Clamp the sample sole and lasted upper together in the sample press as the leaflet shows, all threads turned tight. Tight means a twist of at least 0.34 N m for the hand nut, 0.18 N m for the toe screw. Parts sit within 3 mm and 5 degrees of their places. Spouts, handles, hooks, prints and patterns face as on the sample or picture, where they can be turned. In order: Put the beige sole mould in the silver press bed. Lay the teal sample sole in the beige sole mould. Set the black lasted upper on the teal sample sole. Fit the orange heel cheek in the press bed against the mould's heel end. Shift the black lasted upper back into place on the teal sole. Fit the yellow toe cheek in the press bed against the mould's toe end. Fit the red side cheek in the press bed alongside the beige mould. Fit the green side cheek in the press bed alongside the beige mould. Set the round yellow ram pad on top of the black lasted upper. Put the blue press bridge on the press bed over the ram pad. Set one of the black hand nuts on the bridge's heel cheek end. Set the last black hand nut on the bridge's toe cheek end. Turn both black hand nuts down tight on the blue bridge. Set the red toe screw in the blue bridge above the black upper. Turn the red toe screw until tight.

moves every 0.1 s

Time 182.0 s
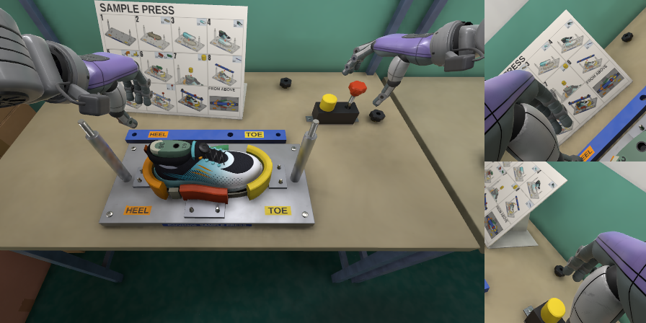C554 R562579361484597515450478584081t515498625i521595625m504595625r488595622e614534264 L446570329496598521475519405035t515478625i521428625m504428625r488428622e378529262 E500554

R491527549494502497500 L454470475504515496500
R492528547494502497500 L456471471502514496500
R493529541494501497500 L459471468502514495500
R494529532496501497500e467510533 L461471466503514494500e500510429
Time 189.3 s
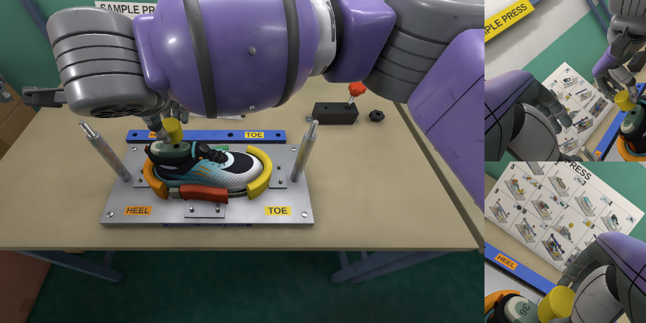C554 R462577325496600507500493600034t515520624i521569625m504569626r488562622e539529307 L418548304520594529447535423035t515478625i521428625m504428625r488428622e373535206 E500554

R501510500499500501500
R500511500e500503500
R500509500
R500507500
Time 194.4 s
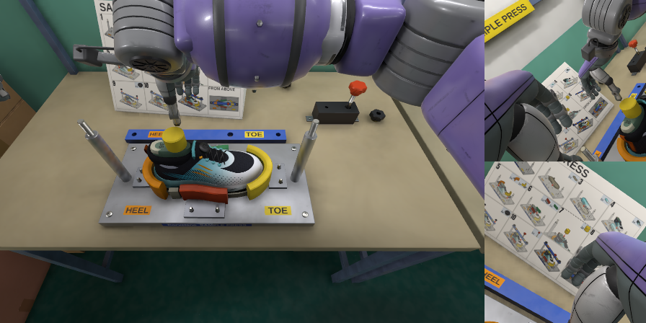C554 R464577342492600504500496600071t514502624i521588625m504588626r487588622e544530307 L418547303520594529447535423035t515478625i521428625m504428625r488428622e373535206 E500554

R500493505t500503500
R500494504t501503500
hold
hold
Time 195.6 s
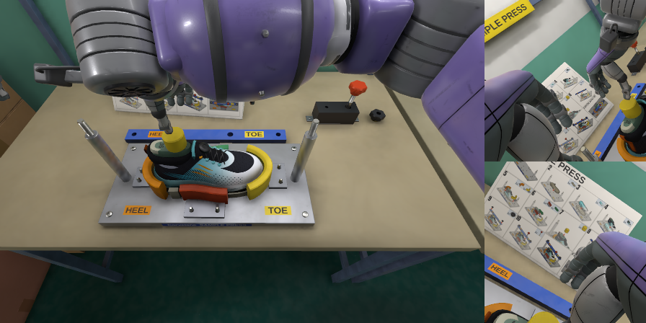C554 R463574328492599509501491600051t515515624i521581625m504582625r487583622e542527307 L418547303520594528447535423035t515478625i521428625m504428625r488428622e373535206 E500554

R497512479502500499500
R498517488
R499518496
R500516500
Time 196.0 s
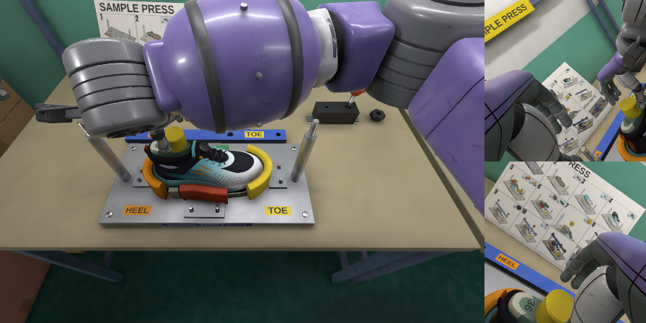C554 R462580324493599510501490599056t515512624i521582625m504582625r487583622e540531307 L418547303520594529447535423035t515478625i521428625m504428625r488428622e373535206 E500554

R501513500
R500507500
hold
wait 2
Rt500506500i500494500m500495500r500494500
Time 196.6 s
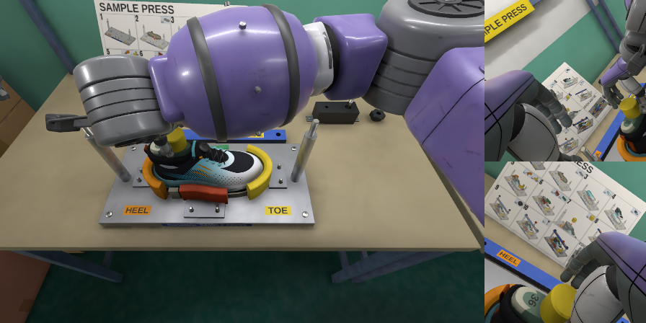C554 R462583324493599510501490599056t515512624i521582625m504582625r487583622e540533307 L418547303520594529447535423035t515478625i521428625m504428625r488428622e373535206 E500554

Rt500511500i500489500m500489500r500489500
Rt500512500i500488500m500488500r500488500
Rt500511500i500488500m500488500r500488500
Rt500497500i500499500m500499500r500494500
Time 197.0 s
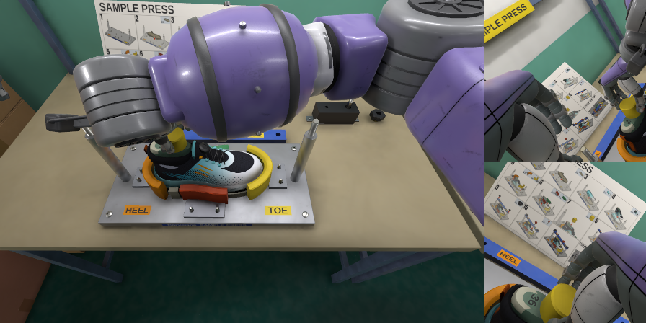C554 R462583324493599510501490599036t515520625i521571626m504571626r487570622e540533307 L418547303520594529447535423035t515478625i521428625m504428625r488428622e373535206 E500554

Rt500503499i499499499
Rt501509498i499497499m500500499
Rt501513498i500495499
Rt501511498i500494499m500497499
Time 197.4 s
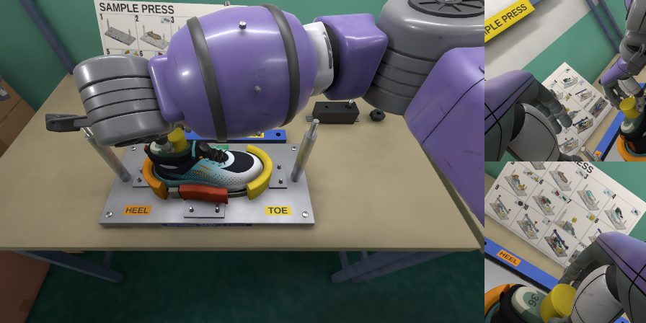C554 R462583324493599510501490599036t515521624i521572625m504572625r487567622e540533307 L418547303520594529447535423035t515478625i521428625m504428625r488428622e373535206 E500554

Rt500511498i500492498m501495499r500498500
hold
hold
Rt500506499i500496499m500498499r500501500
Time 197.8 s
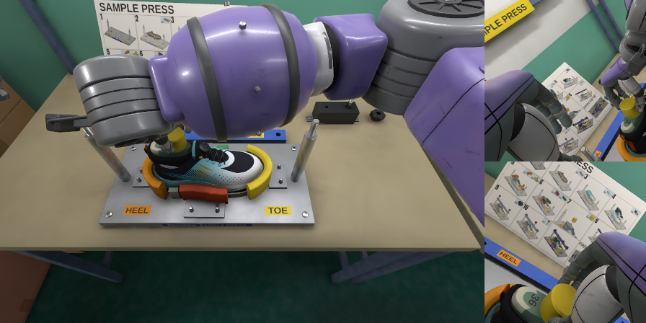C554 R462583324493599510501490599035t515521624i521571625m504572625r488565622e540533307 L418547303520594529447535423035t515478625i521428625m504428625r488428622e373535206 E500554

Rt501500500i500501500m499500500
Rt500499500m500501500r500502500
Rt500499500i500502500m500502500r500503500
Rt500498500i500502500m500503500r500503500
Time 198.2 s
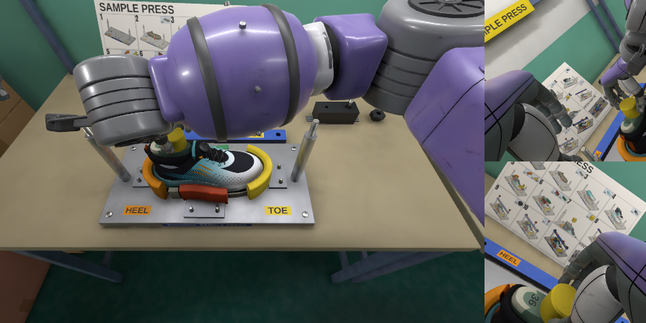C554 R462583324493599510501490599039t515519624i522573625m504574625r487568622e540533307 L418547303520594529447535423035t515478625i521428625m504428625r488428622e373535206 E500554

Rt500498500i500503500m500503500r500504500
Rt500492500i500508500m500508500r500512500
Rt500493500r500513500
Rt500495500
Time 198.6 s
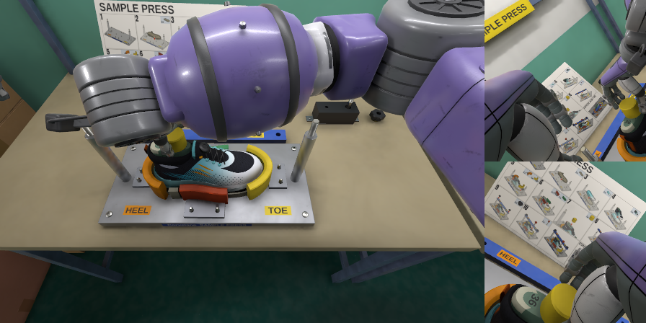C554 R462583324493599510501490599053t515513624i522581625m504581625r487581622e540533307 L418547303520594529447535423035t515478625i521428625m504428625r488428622e373535206 E500554

hold
hold
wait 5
R499497500
R499491500
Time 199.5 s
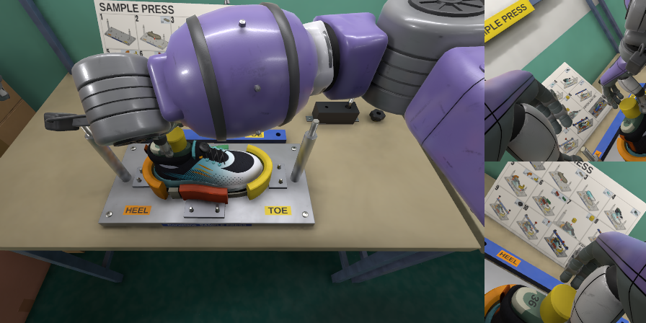C554 R462582324493599510501490599055t515512624i522581625m504582625r487583622e540533307 L418547303520594529447535423035t515478625i521428625m504428625r488428622e373535206 E500554

R500481500e501487500
R501469500e502481500
R503466512e506480500
R506474530498500500500e511487500
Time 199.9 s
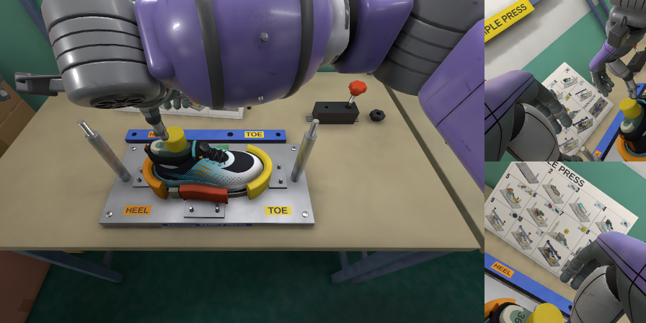C554 R463571327493599510501490599055t515511624i522581625m504582625r487583622e541526307 L418547303520594529447535423035t515478625i521428625m504428625r488428622e373535206 E500554

R509488546496500500500e514495500
R511500554496499501500e513501500
R511514554496499501500
R510524552497500500500
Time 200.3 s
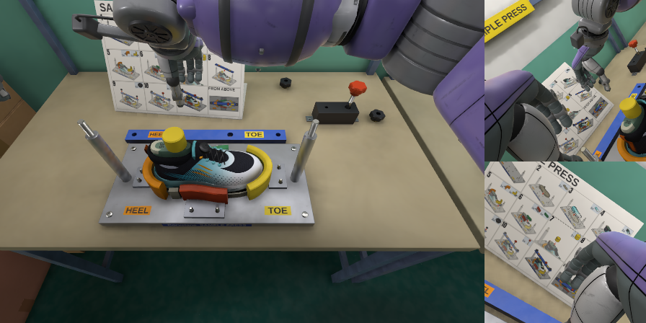C554 R467572348493600503500497600055t515512624i522581625m504582625r487583622e545527307 L418547303520594529447535423035t515478625i521428625m504428625r488428622e373535206 E500554

R509535544497500500500
R507543537498500500500
R505551527498500500500e493526499
R503556516e493527498
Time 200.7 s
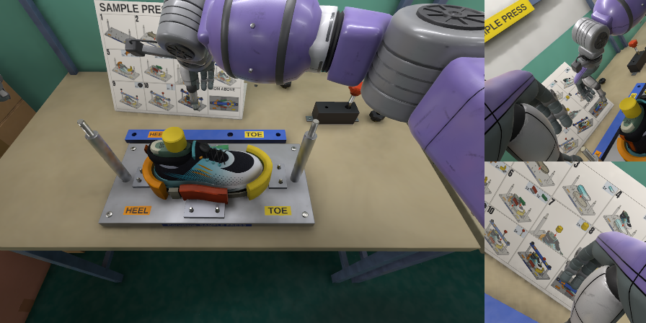C554 R470589362493600499500501600055t515512624i522582625m504582625r487583622e543535307 L418547303520594528447535423035t515478625i521428625m504428625r488428622e373535206 E500554

R501558507e495529496
R500557501e494530495
R499547499e494525495
R500534499e496518496
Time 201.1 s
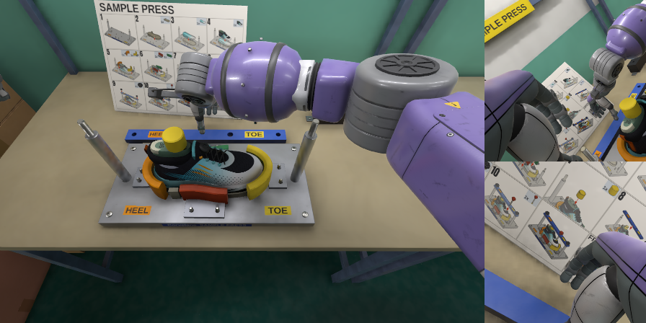C554 R470610363493600500500500600055t515512624i522582625m504582625r487583622e540547305 L418547303520594528447535423035t515478625i521428625m504428625r488428622e373535206 E500554

R500517500
R500508500
hold
hold
hold
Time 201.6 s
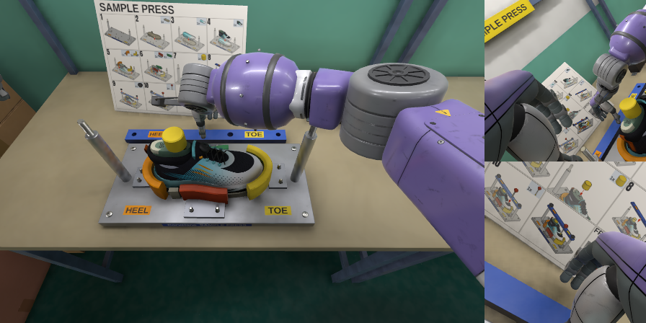C554 R470613363493600500500500600055t515512624i522582625m504582625r487583622e540549304 L418547303520594529447535423035t515478625i521428625m504428625r488428622e373535206 E500554

R500493500t500499500i499502500m500501500r500501500
R500484500
R500469500m500501500
R501458500e508477504
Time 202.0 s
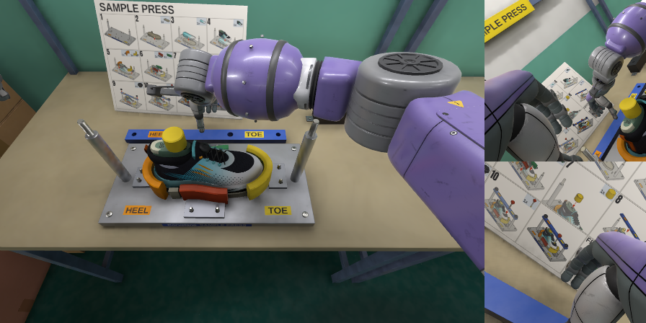C554 R470605363493600500500500600057t515511624i521583625m504583625r487583622e541546305 L418547303520594529447535423035t515478625i521428625m504428625r488428622e373535206 E500554

R500448499e506470505
R499446496e505470504
R497446487501500500500e508472502
R496452477502500500500e508475501
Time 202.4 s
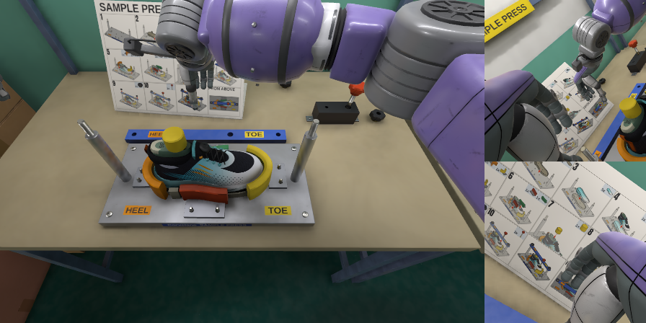C554 R469583359493600502500499600057t515511624i521583625m504583625r487584622e544535307 L418547303520594529447535423035t515478625i521428625m504428625r488428622e373535206 E500554

R494458467502500500500e507477500
R492465460502500500500e503480500
R490473452503500500500e500484500
R490483449504500500500e496490500
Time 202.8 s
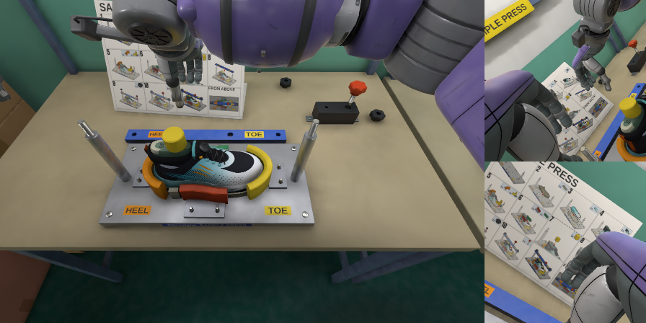C554 R466570342492600506500494600057t515511624i521583625m504583625r487584622e546526307 L418547303520594528447535423035t515478625i521428625m504428625r488428622e373535206 E500554

R489492446504500500500e491495500
R490501450503500500500e488499500
R492515463502500499500e487505500
R495526479e491512500
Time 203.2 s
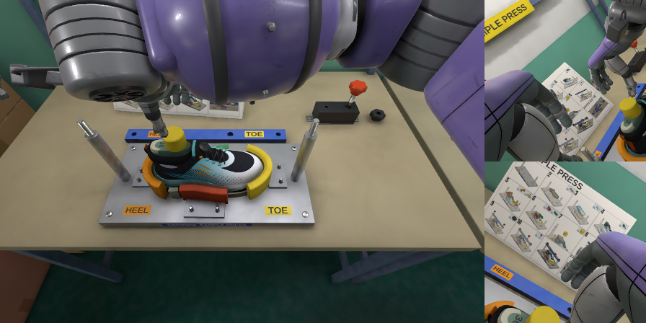C554 R463572325493599511500489599057t515511624i521583625m504583625r487584622e542525307 L418546303520594529447535423035t515478625i521428625m504428625r488428622e373535206 E500554

R498530491e495516500
R499526498e499515500
R500521500e500511500
R500515500
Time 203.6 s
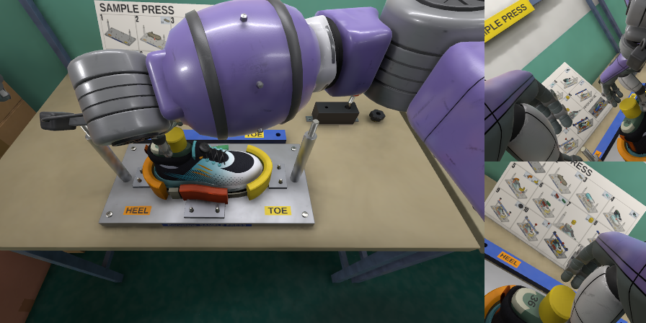C554 R462582324493599511500489599057t515511624i521583625m504583625r487584622e540531307 L418547303520594529447535423035t515478625i521428625m504428625r488428622e373535206 E500554

R500508500
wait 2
Rt500503500i500497500m500497500r500497500
R499500501t500509500i500491500m500492500r500492500
Rt500512500i500488500m500488500r500488500
